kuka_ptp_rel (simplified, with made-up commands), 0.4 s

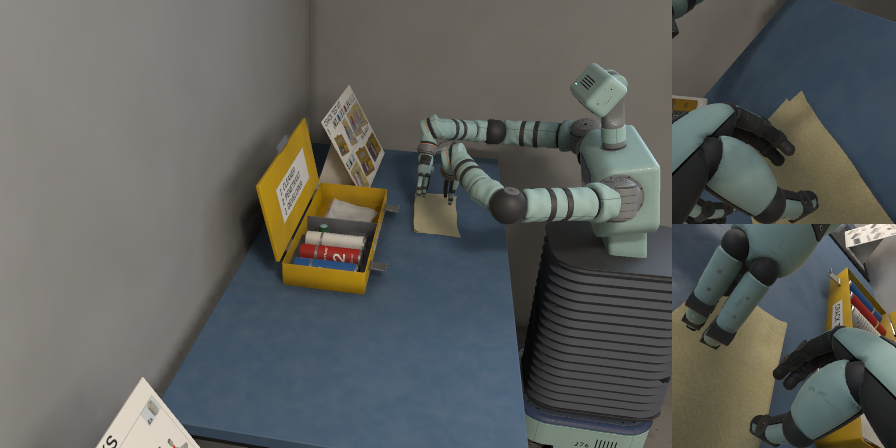R joints 87 39 -50 73 121 -87 -7, 608 -38 69, -1 0 -100, 18 98 0, 36, tips 12 15 104, 18 63 105, 4 64 105. L joints 96 49 -69 95 121 -67 -1, 527 2 71, 0 1 -100, -12 99 1, 36, tips 13 -15 104, 18 -63 105, 3 -64 105. Torso joints 157. Base. Camera 569 1779 946, 15 -86 -49, -98 -19 2

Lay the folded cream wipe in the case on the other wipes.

R: PTP_REL {A1 1.08, A2 -4.65, A3 0.80, A4 -6.77, A5 4.27, A6 -4.58, A7 -8.94}
R: GRIP(36.0)
L: PTP_REL {A1 -0.44, A2 -3.32, A3 0.94, A4 -3.58, A5 3.53, A6 -2.95, A7 -5.95}
L: GRIP(35.7)
